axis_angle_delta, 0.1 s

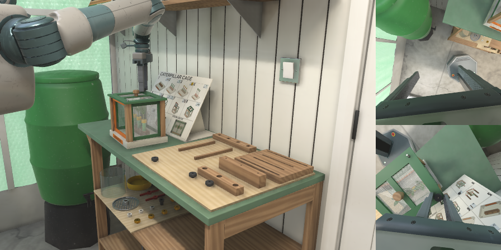R 730 -38 211, 0 0 -100, 95 32 0, 35. L 397 420 338, 0 0 -100, 0 -100 0, 128. Base. Camera -484 -1012 456, 83 50 -26, 52 -86 0

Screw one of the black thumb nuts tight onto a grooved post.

right position: 0.0 -0.1 0.0; rotation: 0.00 0.00 1.00 35.5
left position: 0.0 0.0 0.0; rotation: 0.79 -0.61 -0.01 0.1
base: 0.0 0.0 0.0
